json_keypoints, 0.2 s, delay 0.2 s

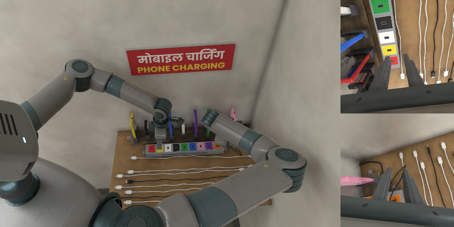R 679 -371 993, 34 -41 -85, -94 -7 -34, 28. L 558 -30 972, -3 13 -99, -91 -41 -3, 32. Base. Camera -13 -384 1962, 59 29 -76, 38 -92 -6
{"right": {"points": [638.6, -321.3, 1094.2, 701.4, -369.0, 1000.7, 656.6, -372.4, 984.5]}, "left": {"points": [561.2, -45.8, 1090.9, 534.6, -41.0, 971.2, 581.8, -19.6, 972.7]}, "base": [0.0, 0.0, 0.000]}

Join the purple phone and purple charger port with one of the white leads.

{"right": {"points": [654.3, -329.8, 1024.6, 715.4, -399.1, 944.4, 670.3, -412.0, 935.4]}, "left": {"points": [539.0, 2.6, 1039.3, 494.1, 42.3, 932.1, 541.5, 63.4, 932.7]}}
